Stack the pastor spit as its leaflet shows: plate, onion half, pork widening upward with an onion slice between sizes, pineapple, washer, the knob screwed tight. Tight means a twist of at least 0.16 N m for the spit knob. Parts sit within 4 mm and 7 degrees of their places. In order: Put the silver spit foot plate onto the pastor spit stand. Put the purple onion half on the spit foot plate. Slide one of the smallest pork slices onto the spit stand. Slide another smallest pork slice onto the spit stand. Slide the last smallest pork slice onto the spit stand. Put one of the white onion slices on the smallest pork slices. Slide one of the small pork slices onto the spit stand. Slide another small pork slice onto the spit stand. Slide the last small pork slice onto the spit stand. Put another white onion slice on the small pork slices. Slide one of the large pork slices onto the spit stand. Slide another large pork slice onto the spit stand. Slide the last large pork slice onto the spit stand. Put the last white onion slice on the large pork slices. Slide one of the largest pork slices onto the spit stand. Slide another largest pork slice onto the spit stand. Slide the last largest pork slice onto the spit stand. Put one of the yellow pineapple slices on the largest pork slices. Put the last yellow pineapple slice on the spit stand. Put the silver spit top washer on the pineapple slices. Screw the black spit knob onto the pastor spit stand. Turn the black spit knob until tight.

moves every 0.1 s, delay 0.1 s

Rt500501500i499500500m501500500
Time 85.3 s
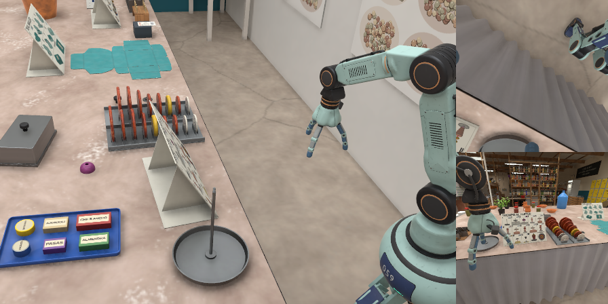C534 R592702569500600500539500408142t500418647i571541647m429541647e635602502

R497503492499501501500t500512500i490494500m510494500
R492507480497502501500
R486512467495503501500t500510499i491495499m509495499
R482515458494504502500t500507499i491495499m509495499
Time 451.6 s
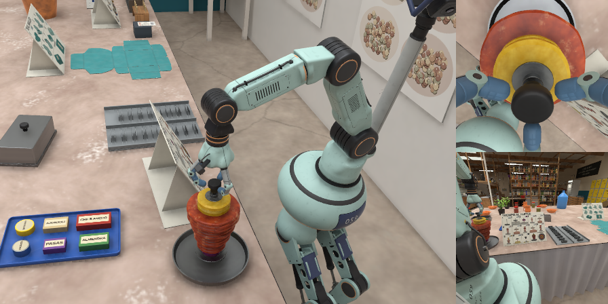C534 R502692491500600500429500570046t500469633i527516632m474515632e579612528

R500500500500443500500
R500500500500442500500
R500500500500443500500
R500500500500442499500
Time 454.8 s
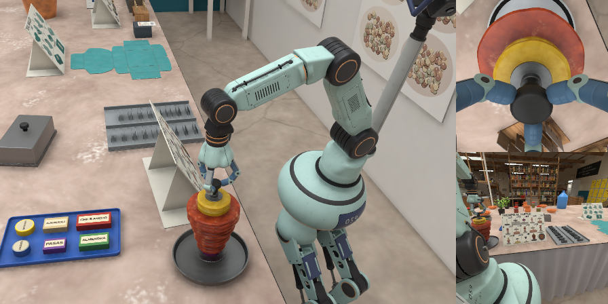C534 R502692491500600500550500413031t500476632i520511631m480513632e579612528

R500500500501553499500
R500500500500554499500
R500500500500554500500m511492493
R500500500500554500500
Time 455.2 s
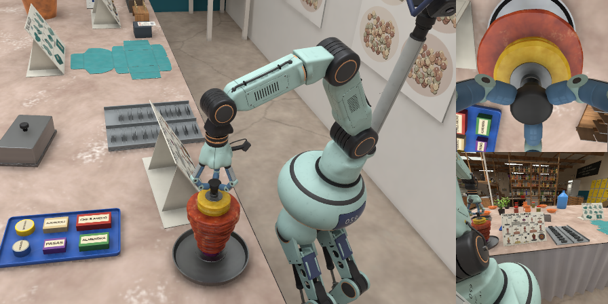C534 R502692491500600500471500404031t500477632i520511631m480513632e579612528

R500500500500554500500
R500500500500554500500
R500500500500554500500
R500500500500554500500
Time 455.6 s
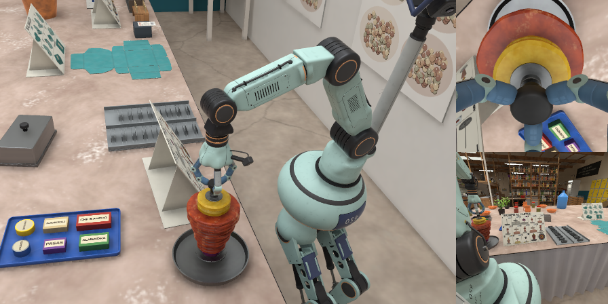C534 R502692491500600499416500446031t500476632i520511631m480513632e579612528

R500500500500555500500
R500500500500553500500
R500500500500554500500
R500500500500553500500
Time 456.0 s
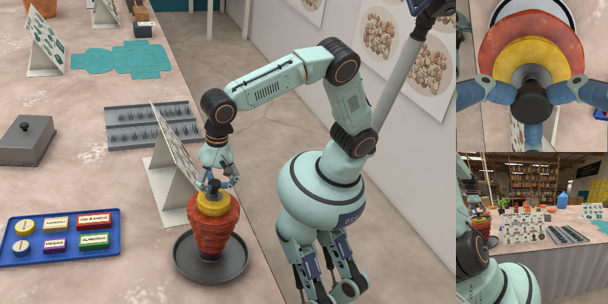C534 R502692491500600499407500536031t500476632i520511631m480513632e579612528

R500500500500553500500
R500500500500554500500
R501500500500555500500
R501500500501553500500
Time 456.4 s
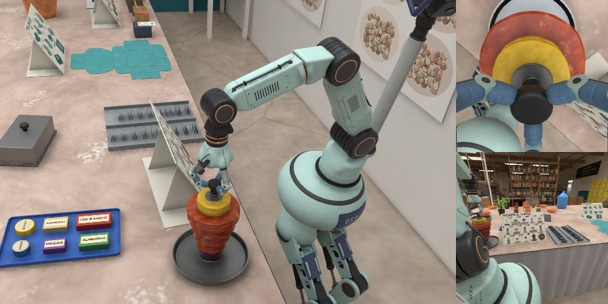C534 R502692491500600499453501588031t500476632i520511631m480513632e579612528

R500500500501553500500
R500500500500553500500
R500500500500554500500
R500500500500553500500
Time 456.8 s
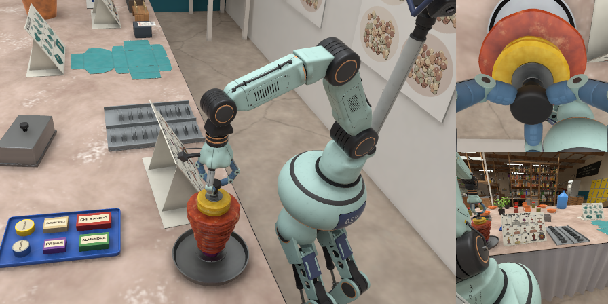C534 R502692491500600500532500595031t500476632i520511631m480513632e579612528

R500500500501551500500
R500500500501531500500
R500500500500511500500
Rt500506497i491496495m509493494
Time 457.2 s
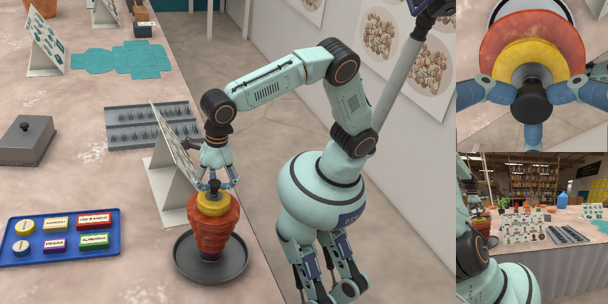C534 R502692491500600500579500562031t500477631i520511631m480513632e579612528

Rt500504498i493497497m507494496
Rt500503499i494498498m505495497
R500500500500499500500t500501499i498499499m502498499
R500500500500497500500t500499500i501500500m500501500
R500500499500492500500t500497500i503501500m498502500
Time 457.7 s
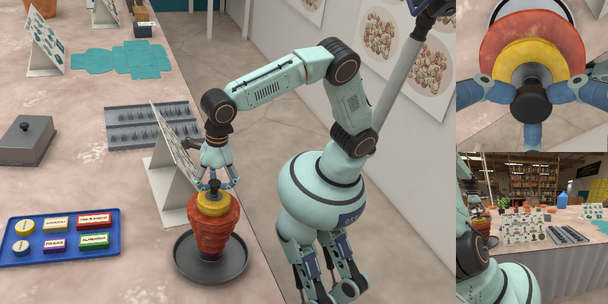C534 R502692491500600500578500562032t500475632i521511632m479513632e579612528

R500500499500484500500t500495501i504502500m496503500
R500501500500467500500t500495500i505503500m495502500
R500501500500451500500t500497500i504503500
R500500500500444500500t500499500
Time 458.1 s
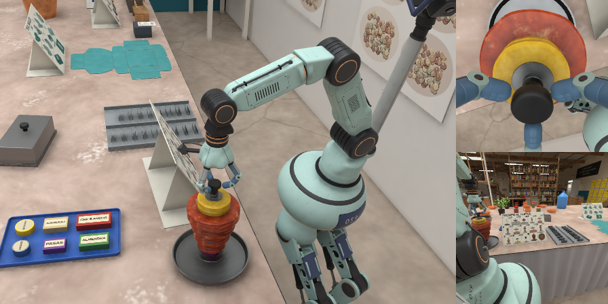C534 R502692491500600500539500592044t500470632i526514632m475515632e579612528

R500499500500443500500i501501500
R500500500500443500500
R500500500499443500500
R500500500499443500500
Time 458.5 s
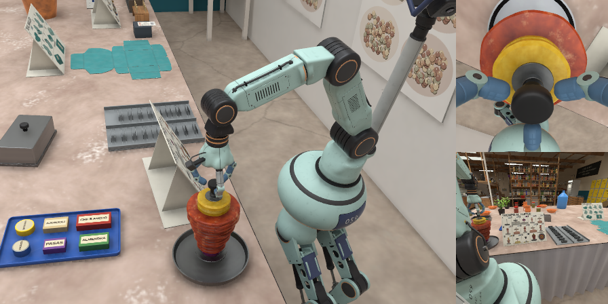C534 R502692491500600500455500589045t500470632i527515632m474515632e579612528

R500500500500443500500
R500500500500442500500
R500500500500443500500
R500500500500444500500
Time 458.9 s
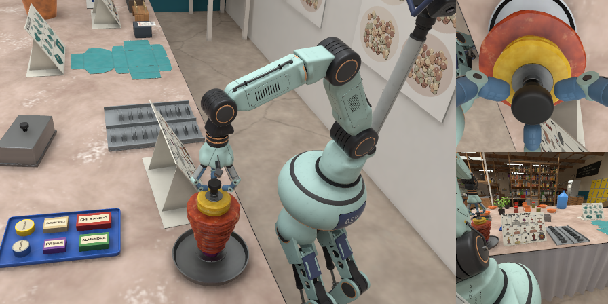C534 R502692491500600500402500522045t500470632i527515632m474515632e579612528

R500500500500443499500
R500500500500442499500
R500500500500443500500
R500500500500442500500
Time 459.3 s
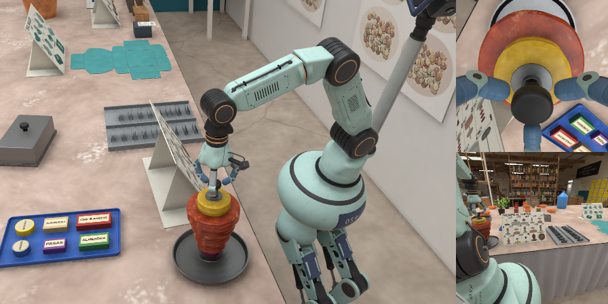C534 R502692491501600500414500448045t500470632i527515632m474515632e579612528

R500500500500443500500
R500500500499442500500
R500500500499443500500
R500500500500443500500
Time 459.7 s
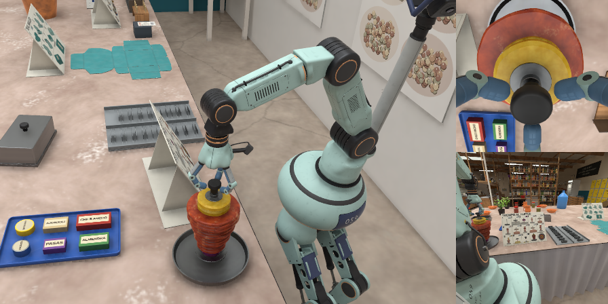C534 R502692491500600499495499400045t500470632i527515632m474515632e579612528

R500500500500443500500
R500500500500442500500
R500500500500442500500
R500500500500444500500
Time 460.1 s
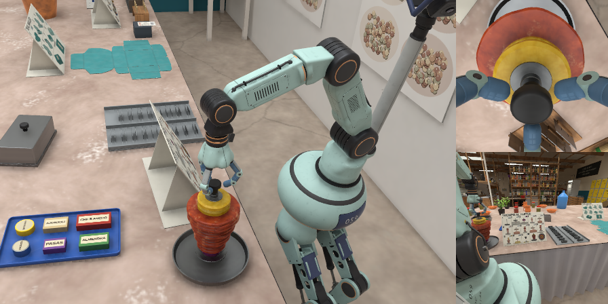C534 R502692491501600500566499425045t500470632i527515632m474515632e579612528

R500500500500442500500
R500500500500442500500
R500500500499447500500
R500500500499467500500
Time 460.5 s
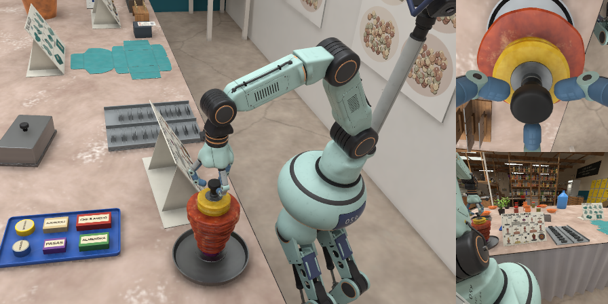C534 R502692491501600500599499510045t500470632i527515632m474515632e578612528

R500500500500488500500
R500500500
hold
Rt500503500i496498500m504497500
R500500500500501500500
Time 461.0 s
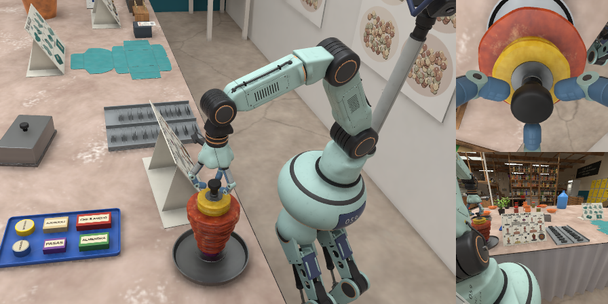C534 R502692491501600500598499521045t500470632i527515632m474515632e578612528

R500500500500503500500t500506500
R500500500500507500500i496498500m504498500
R500500500500513500500t500504500i496498500m504498500
R500500500500529500500t500498500m504498500
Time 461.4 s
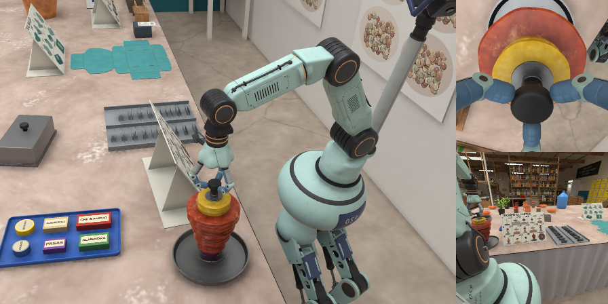C534 R502692491501600500599499516035t500475632i523513632m478513632e578612528

R500500500500545500500t500500499i498499499m502498499
R500500500500552500500t500505497i493496496m506496496
R499501500500553500500t500509495i489494493m511493492
R499500501500555500500t500509496i488494493m511492492
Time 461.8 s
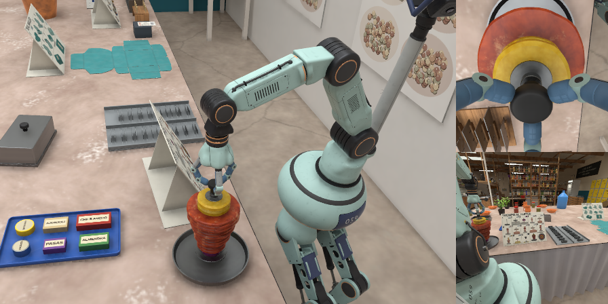C534 R502692491500600500591499458033t500475632i521511632m480512633e579612528

R500500501500554500500
R500500501500553500500
R500500500500554500500
R500500501500555500500i490494494
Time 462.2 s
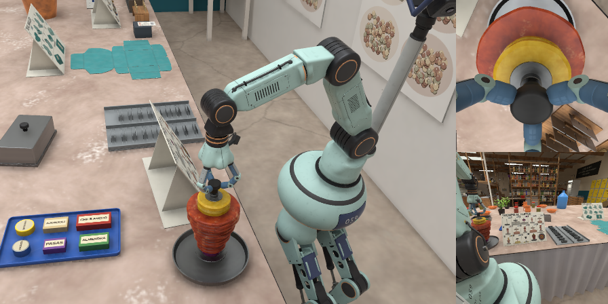C534 R502692491500600499532499405031t500476631i520512631m480512632e579612528

R500500501500554500500
R500500501500554500500
R500500501500554500500
R500500501500553500500
